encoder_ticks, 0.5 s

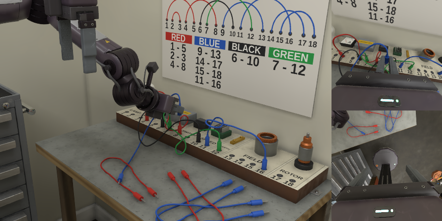R joints 162 25 -113 127 -55 57 -163, 304 -52 379, 0 0 -100, 0 -100 0, 110. L joints 96 29 -122 95 -43 -59 -16, 665 171 149, 86 23 -45, 29 -96 6, 11. Torso joints 736. Base. Camera 106 -675 512, 49 80 -34, 85 -52 0
3896,2336,761,3490,1423,2701,189,110,3142,2376,659,3127,1554,1376,1871,11,736,0,0,2048

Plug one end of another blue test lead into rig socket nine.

3896,2337,762,3491,1423,2702,190,110,3086,2275,512,2981,1746,1362,1814,0,736,0,0,2048
